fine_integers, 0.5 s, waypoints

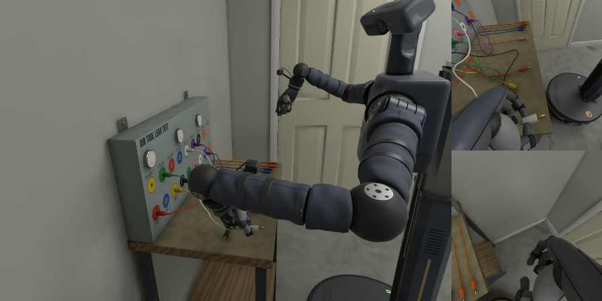R 466 -303 1050, -8 52 -85, 70 -58 -42, 11, tips 17 28 106, 17 66 108, 6 43 74, -10 40 66, -22 39 60. L 367 442 928, -49 -3 -87, -43 88 21, 1, tips 17 -35 106, 19 -57 107, 7 -44 64, -10 -41 58, -22 -41 52. Base. Camera 170 988 1369, 40 -85 -35, -91 -41 -5
46636,-30266,105004,-23974,-10132,-1797,1099,1748,2846,10646,1745,6554,10767,636,4337,7412,-959,4008,6644,-2156,3878,5961,36706,44169,92799,6578,-25470,-1284,101,1739,-3453,10599,1872,-5703,10745,667,-4403,6421,-973,-4108,5759,-2167,-4104,5194,0,0,0

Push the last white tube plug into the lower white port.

46625,-30282,104991,-23975,-10130,-1793,1082,1742,2853,10653,1741,6517,10761,631,4333,7394,-961,4013,6641,-2140,3871,5961,37143,45261,94485,7791,-24940,-1641,0,1883,-4604,10055,2062,-4668,10187,668,-4503,6199,-1069,-4231,5603,-2150,-4152,5095,3,0,0
